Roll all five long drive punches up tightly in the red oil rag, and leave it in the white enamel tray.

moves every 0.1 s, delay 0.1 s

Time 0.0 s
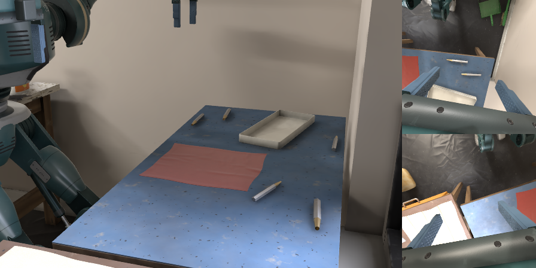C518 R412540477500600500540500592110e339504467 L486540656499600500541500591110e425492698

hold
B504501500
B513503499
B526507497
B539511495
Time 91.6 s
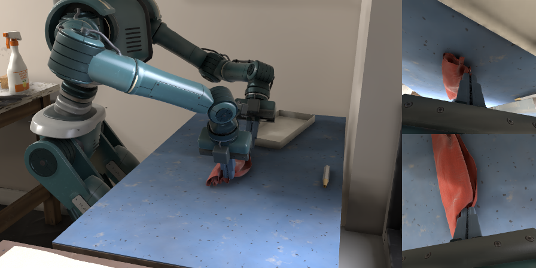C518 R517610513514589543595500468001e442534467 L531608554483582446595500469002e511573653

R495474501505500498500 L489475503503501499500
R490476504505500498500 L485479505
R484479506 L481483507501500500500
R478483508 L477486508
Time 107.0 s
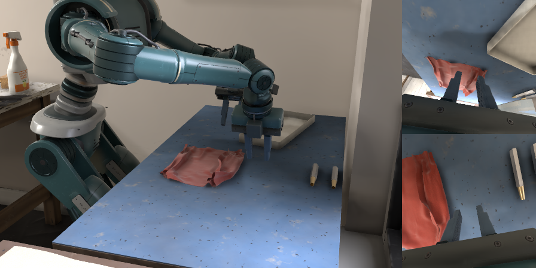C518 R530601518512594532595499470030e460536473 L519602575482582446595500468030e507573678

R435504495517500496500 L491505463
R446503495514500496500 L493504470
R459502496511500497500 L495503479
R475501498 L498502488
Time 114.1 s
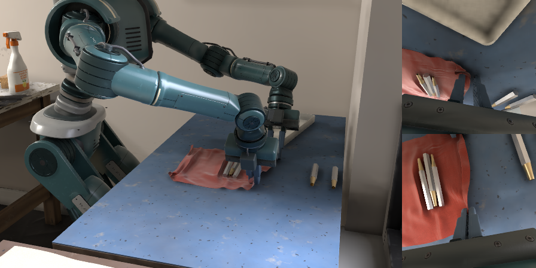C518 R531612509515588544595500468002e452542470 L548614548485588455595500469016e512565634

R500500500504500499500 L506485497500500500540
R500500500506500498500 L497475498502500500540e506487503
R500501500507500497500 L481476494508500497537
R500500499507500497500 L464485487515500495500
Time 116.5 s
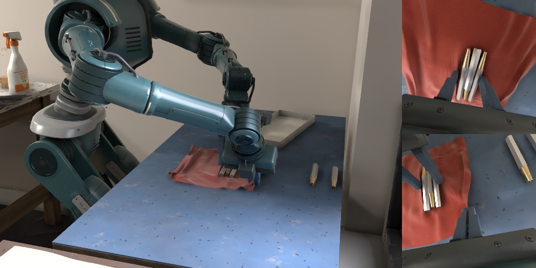C518 R531613509519579558595500469002e450545469 L518614536496599487595500469039e509554617

R501500499 L496500502
R503501499501500500514 L499500502500500500509
R504502499 L500499501
R504502498 L500497500
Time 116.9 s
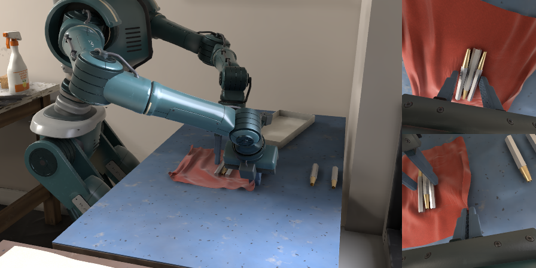C518 R532613509519579559595500469006e450545470 L516614536496599487595500469047e509554619

R508501497 L500490499
R513500495 L500484500500500500488
R516500495 L499482502499500501500
R515497495499500500520 L496483506498500501500e508493510
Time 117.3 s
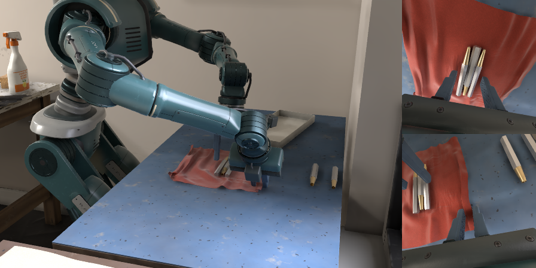C518 R535613508519578559595500469016e453546471 L516611536496599487595500469043e510552619

R508486498 L488489516495500502500e514498527
R499476500 L480494526492500503500
R490475503 L475497534490500504500
R479480506499500500500e480487491 L473497536489500504500
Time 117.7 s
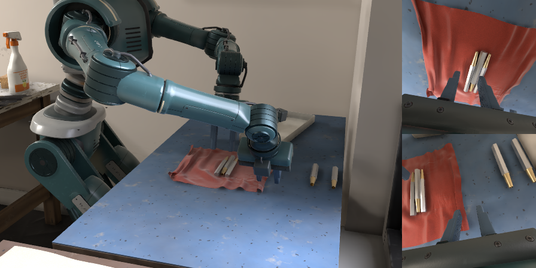C518 R538608507519579558595500469034e455544471 L512606543494598480595500469036e515552629

R463490510498500501500e468487489 L474498536489500504500
R449497513497500501500e455488488 L473498537488500504500
R442500516497500501500 L474498536489500504500
R442500516497500501500 L476498532490500504500
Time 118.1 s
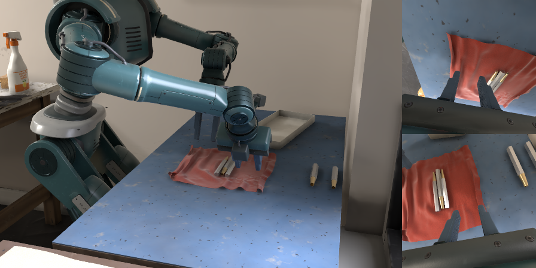C518 R524603510519581556595500469036e442539467 L501605558489593464595499469036e518558653

R443500516497500502500 L482498524493501503500
R442501516497499502500 L487499517495501502500
R443501516497499502500 L494500508
R445501515497500501500 L498501503499500501500
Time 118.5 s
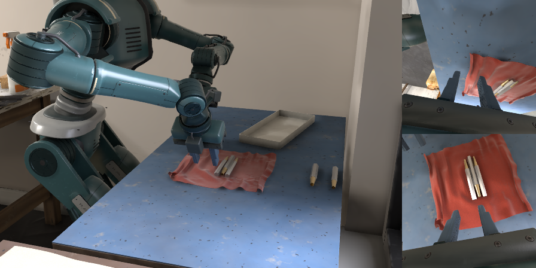C518 R500603517517584551595500468036e421536465 L493604569485587453595499468036e516562668

R456501512498500501500 L499500500
R469500509498499501500
R484500505
R495500501500500501500
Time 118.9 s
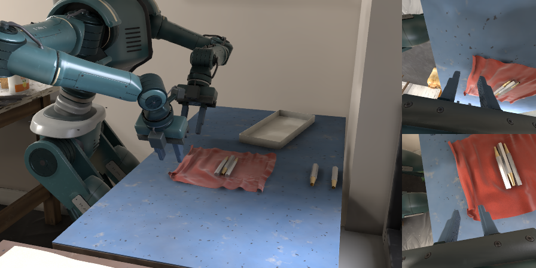C518 R481604522517586548595499469036e406531468 L492604569484586452595500468036e515563670

hold
hold
R501506497494500502492 L500508500500500500494
R502512493489500504500 L500515500
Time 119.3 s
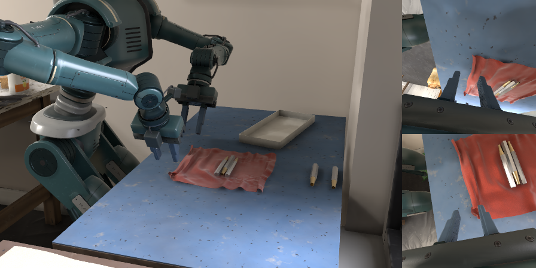C518 R479604522516586548595500469036e405531468 L492604569484587452595500468036e515563670

R503515493489499504500 L500516501
R503513494492500503500 L500513500
R501512497495500502500 L499511500
R500510498497500501500 L500511500
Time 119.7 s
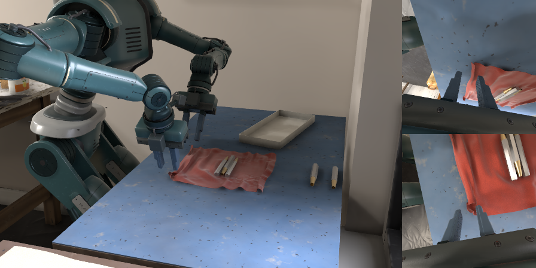C518 R480609519511593535595500469028e411533467 L492610569484587452595500468030e514566670

R500509499 L500510500
R500509500500500500472 L501509500
R501506500 L504505499
L508502498500500500470
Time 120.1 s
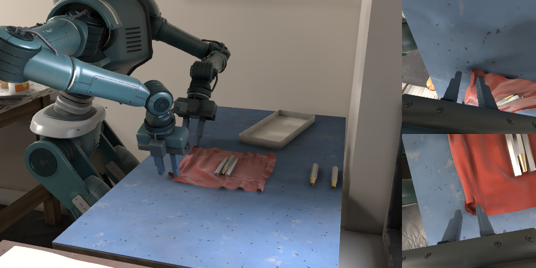C518 R481613519511594533595500469025e414534466 L492614569484587452595500468030e513568670

R502500499 L509500497
R502499499 L508500497
L506500498
hold
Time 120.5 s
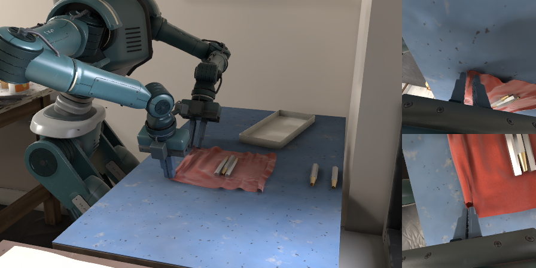C518 R481614519511594533595500469001e414534466 L495615568484587453595500468009e513567670

hold
hold
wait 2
R497498501501500499500 L497497501
R493495501503500499500 L495495502
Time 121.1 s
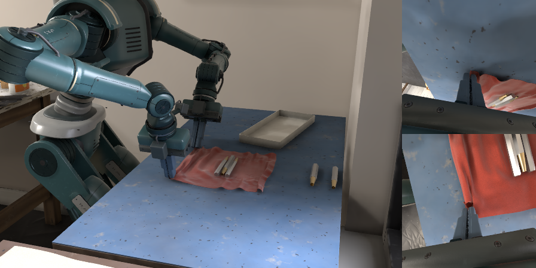C518 R481614519511594533595500469001e414534466 L496615568484586452595500468002e513567670

R491494501504500498500 L495494503
R491494502505500498500 L495494503
R491497502504500499500e487498503 L495496503
R491500501503500499500e487500503 L494498503
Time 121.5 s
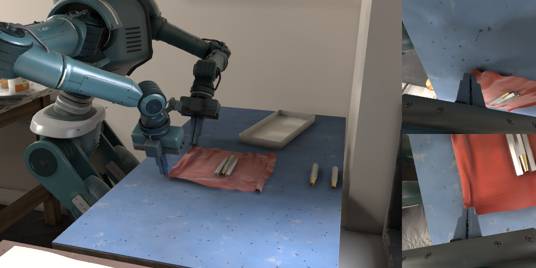C518 R478611519513592538595500469001e409531467 L494613569484587452595500468002e513567670

R491502501503500499500 L494500503
R492502501 L495502503
R494502500 L497502502
R498501500
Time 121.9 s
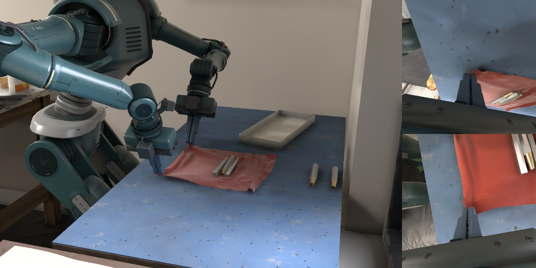C518 R474612520514590542595500469001e404531469 L491612570484587452595500468002e513567671

hold
L500500500
hold
hold
R499503500 L499503500
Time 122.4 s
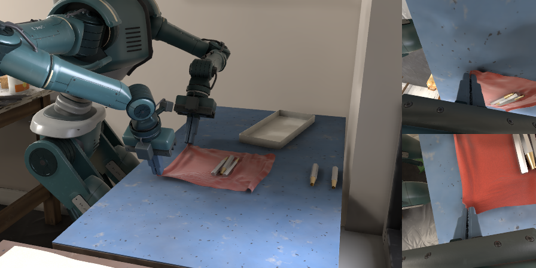C518 R474612520514590542595500469001e404531469 L491613571484586452595500468002e513567671

R498506500500500500514 L499505501500500500514
R497505501 L497504501
R496502501 L496502501
R492500503 L492501503
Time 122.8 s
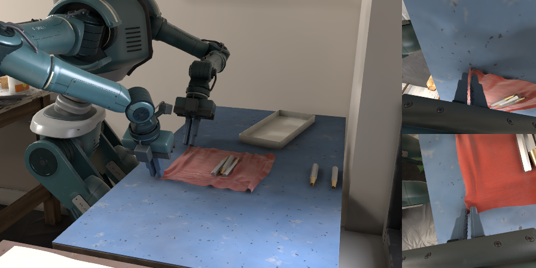C518 R473614520514590542595500469012e404531469 L491614571484587452595500468012e512568672

R489500504 L488501504
R487500505 L486500505
R488498504501500500506 L488497504500500500540e501498500
R493492502 L494487502501500500540
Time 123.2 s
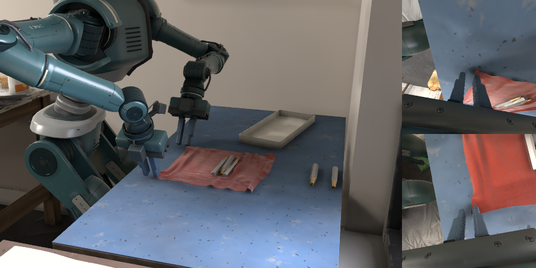C518 R469614521514590541595500469015e401529470 L486614572484586452595500468016e512569672

R499486500500500500500 L501478499501500500539
R503482500 L507476492502500499500
R505481499 L514481485504500499500
R510485498502501500500 L524490472507501497500
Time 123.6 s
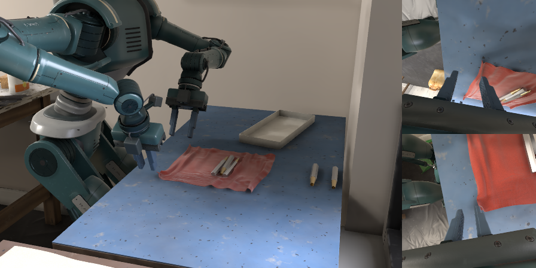C518 R468609522514590542595500469021e397528471 L486607572485587454595500468048e514564670

R517489498504501499500 L532497461511502496500
R527495497505501498500 L536500455512502496500
R534499496506502497500 L537500454512501495500
R536501496507502497500 L538501455513501495500
